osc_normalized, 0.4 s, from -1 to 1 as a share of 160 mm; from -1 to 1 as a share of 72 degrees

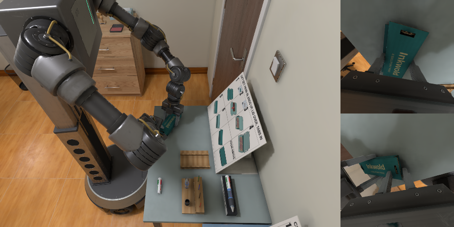R 353 -106 28, 29 42 -86, -49 -70 -51, 29. L 416 -41 18, -17 -20 -97, 82 -57 -3, 62. Camera 374 -772 923, 4 66 -75, 99 -10 -3

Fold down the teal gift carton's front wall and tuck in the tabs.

[-0.001, 0.001, -0.003, 0.000, 0.000, 0.000, 0.49, 0.002, -0.001, 0.002, 0.000, 0.000, 0.000, -0.43]
